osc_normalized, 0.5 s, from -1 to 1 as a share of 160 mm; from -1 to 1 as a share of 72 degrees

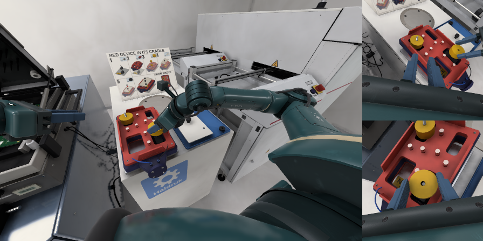R 438 -102 132, 52 47 -71, 67 -74 0, 53. L 468 102 227, 53 -65 -55, -77 -64 1, 20. Base. Head -27 40. Camera 105 -38 431, 68 -34 -65, -45 -89 0

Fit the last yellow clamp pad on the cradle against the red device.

[0.000, 0.002, -0.143, 0.000, 0.000, 0.000, 0.20, 0.000, 0.000, 0.000, 0.000, 0.000, 0.000, 0.64, 0.000, 0.000, 0.000, 0.000, 0.000]
